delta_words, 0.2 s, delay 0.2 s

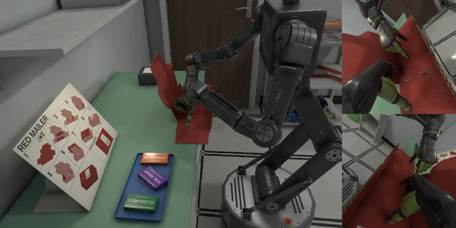R 63 683 1169, -1 100 0, -21 -1 -98, 69, tips 15 -11 123, 15 102 125, 6 44 74, -10 40 66, -22 39 60. L 10 663 1026, -27 96 3, 17 7 -98, 68, tips 15 12 123, 16 -97 126, 6 -44 74, -10 -40 66, -22 -39 60. Base. Camera 1517, -4 53 85, 100 8 0

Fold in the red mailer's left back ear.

R right 3 down 8 away 3 tipaway 1 tipright 1 close 15t502503501i502489503m500500500r500500500l501500500 L left 1 tipaway 0 close 1t501500500i500500500m500500500r500500500l500500500 B500500500
